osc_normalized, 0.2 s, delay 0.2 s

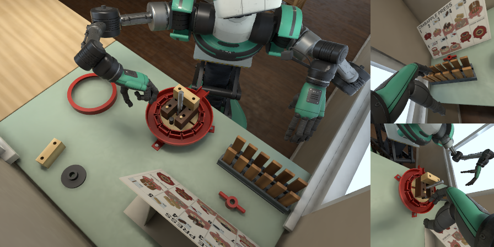R 528 -269 207, 25 12 -96, -46 89 -1, 48, tips 15 15 124, 24 78 126, 7 79 125, -10 40 66, -22 40 59. L 531 202 240, 0 -1 -100, -100 10 -1, 96, tips 15 12 123, 21 -106 124, 4 -106 125, -13 -107 122, -28 -104 102. Base. Camera 975 -90 895, -50 -3 -87, -16 99 6

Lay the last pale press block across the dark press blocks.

[0.122, -0.292, -0.120, 0.031, -0.135, -0.230, 0.00, 0.000, 0.000, 0.000, 0.000, 0.000, 0.000, 0.000, 0.000, 0.000, 0.000, 0.000, 0.000, 0.000, 0.000, 0.000, 0.000, 0.000, 0.000, 0.000, 0.000, 0.000, -1.00, 0.000, 0.000, 0.000, 0.000, 0.000, 0.000, 0.000, 0.000, 0.000, 0.000, 0.000, 0.000, 0.000, 0.000, 0.000, 0.000, 0.000, 0.000]
